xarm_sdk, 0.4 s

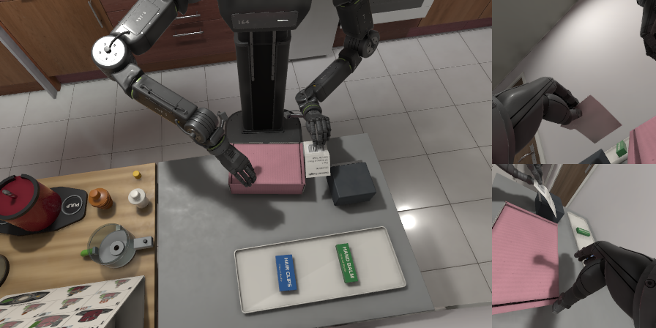R 518 -88 152, 0 0 -100, 57 82 0, 81, tips 13 -11 103, 17 89 104, 4 90 106, -11 90 102, -24 88 85. L 437 148 159, 95 7 -29, -29 -2 -96, 0, tips 13 -35 104, 18 -44 105, 4 -44 105, -10 -41 102, -23 -40 92. Base. Camera 936 -32 982, -47 -4 -88, 1 100 -5
right.set_servo_cartesian([517.8, -87.7, 152.1, 179.9, 0.0, 145.6])
right.set_gripper_position(850)
right.move_thumb(12.9, -10.7, 103.2)
right.move_index(17.4, 89.0, 104.2)
right.move_middle(3.6, 90.0, 105.6)
right.move_ring(-10.6, 90.1, 102.4)
right.move_little(-23.6, 88.2, 85.4)
left.set_servo_cartesian([436.7, 147.6, 159.4, -106.8, 0.3, -85.7])
left.set_gripper_position(0)
left.move_thumb(13.0, -35.3, 103.8)
left.move_index(17.8, -43.9, 105.3)
left.move_middle(3.7, -44.4, 105.4)
left.move_ring(-9.8, -41.1, 101.8)
left.move_little(-23.1, -40.0, 91.9)
base.move(0.0, 0.0, 0.0)

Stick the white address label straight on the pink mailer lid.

right.set_servo_cartesian([517.8, -87.6, 152.0, 179.9, 0.0, 145.6])
right.move_thumb(12.9, -10.1, 103.1)
right.move_index(17.4, 89.0, 104.3)
right.move_middle(3.6, 90.1, 105.6)
right.move_ring(-10.6, 90.3, 102.4)
right.move_little(-23.8, 87.6, 85.7)
left.set_servo_cartesian([428.1, 39.1, 158.2, -103.5, 0.2, -90.0])
left.move_thumb(13.9, -44.6, 100.3)
left.move_index(17.1, -37.0, 102.5)
left.move_middle(3.9, -40.8, 103.6)
left.move_ring(-10.5, -41.5, 101.9)
left.move_little(-23.3, -40.2, 91.8)
